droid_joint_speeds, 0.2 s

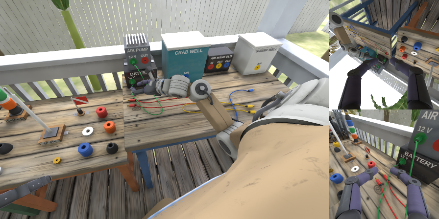R joints 12 21 9 107 -44 -39 129, 552 -309 954, 89 23 -40, 24 -97 -2, 27, tips 0 -22 146, 0 22 147. L joints 81 54 -67 144 -55 -8 65, 314 82 1056, 25 -73 -63, 48 66 -57, 27, tips 0 22 146, 0 -21 146. Torso joints 511. Base. Head -42 48. Camera 78 -53 1379, 50 -45 -74, -67 -74 0

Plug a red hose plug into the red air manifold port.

[-0.02, 0.32, 0.05, -0.45, -0.54, 0.73, -0.10, 0.79, 0.000, 0.000, 0.000, 0.000, 0.000, 0.000, 0.00, 0.00, 0.00, 0.00, 0.00, 0.00, 0.00, 0.78, 0.000, 0.000, 0.000, 0.000, 0.000, 0.000, 0.000, 0.000, 0.000, 0.00, 0.00, 0.00]
